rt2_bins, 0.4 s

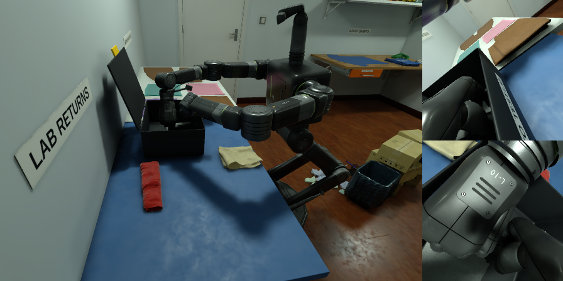R 611 -13 60, -2 -38 -92, 0 92 -38, 0, tips 16 40 123, 17 55 124, 7 45 63, -10 43 56, -22 42 51. L 515 -14 60, -4 -16 -99, 0 99 -16, 0, tips 15 -39 123, 17 -55 124, 7 -45 63, -10 -43 56, -22 -42 51. Base. Camera 621 927 577, -18 -83 -53, -98 18 5

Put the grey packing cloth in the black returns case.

0 128 133 121 128 128 128 255 128 128 128 128 128 128 128 128 128 128 128 128 128 128 128 128 133 122 130 127 128 255 128 128 128 128 128 128 128 128 128 128 128 128 128 128 128 128 128 128
